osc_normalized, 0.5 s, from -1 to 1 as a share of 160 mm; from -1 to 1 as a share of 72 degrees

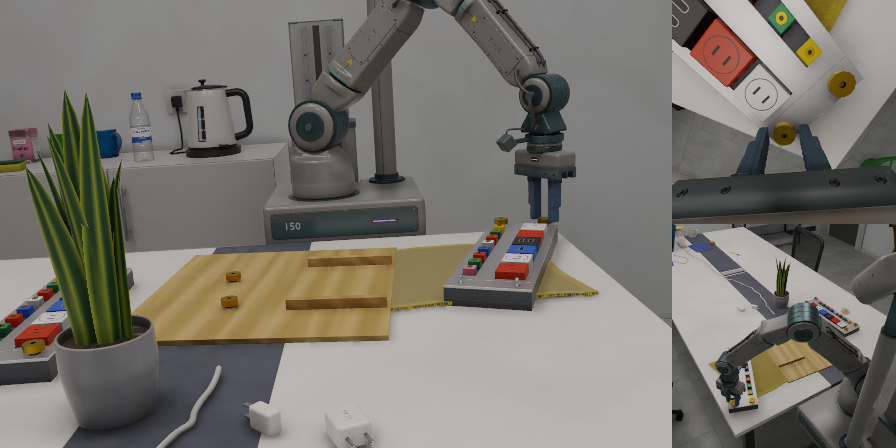R 339 428 56, 0 0 -100, -86 -51 0, 34. Base. Camera 1643 87 355, -97 -4 -22, -3 100 -7

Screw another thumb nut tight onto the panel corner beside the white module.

[0.000, 0.003, 0.016, -0.001, -0.001, 0.764, 0.38, 0.000, 0.000, 0.000]
